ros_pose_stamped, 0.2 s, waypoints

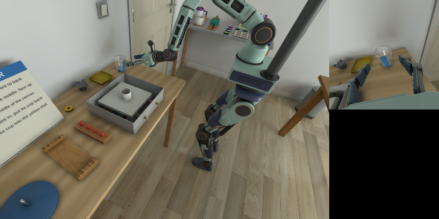R 684 207 104, 91 2 -40, 2 -100 0, 100. Base. Camera 107 1002 641, 26 -66 -70, -89 -44 9
pose: {position: {x: 0.6841, y: 0.2073, z: 0.1038}, orientation: {x: -0.838, y: -0.007, z: -0.546, w: 0.005}}
gripper: {position: 0.0998}
base: {forward: 0.0000, left: 0.0000, turn_left: 0.000}

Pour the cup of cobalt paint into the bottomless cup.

pose: {position: {x: 0.6882, y: 0.2073, z: 0.0918}, orientation: {x: -0.837, y: -0.007, z: -0.548, w: 0.002}}
base: {forward: 0.0000, left: -0.0001, turn_left: 0.000}
